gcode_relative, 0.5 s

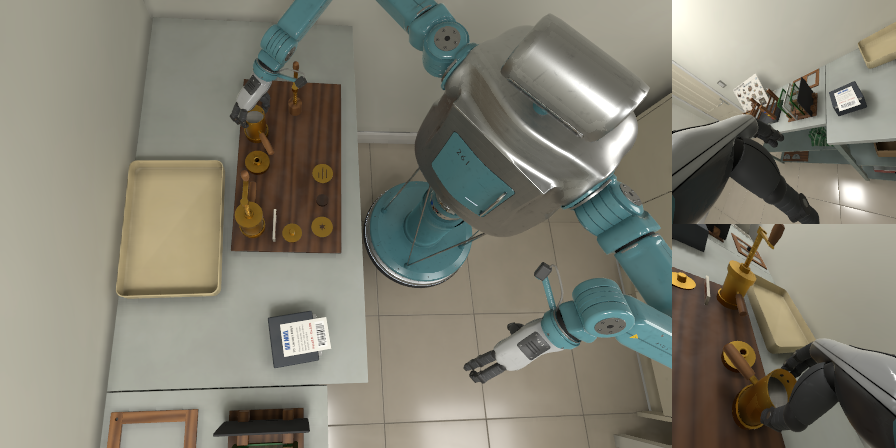R 422 -509 103, 1 0 -100, 100 -2 1, 51, tips 15 13 124, 21 79 125, 3 79 125. L 440 280 337, 0 0 -100, -100 0 0, 96, tips 15 12 123, 21 -106 124, 4 -106 125. Base. Camera 725 49 1142, -25 -17 -95, -76 65 9

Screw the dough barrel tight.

T1 G91 G1 X1.6 Y-0.7 Z-0.2 A-0.2 B-0.2 C-46.0 S36.5
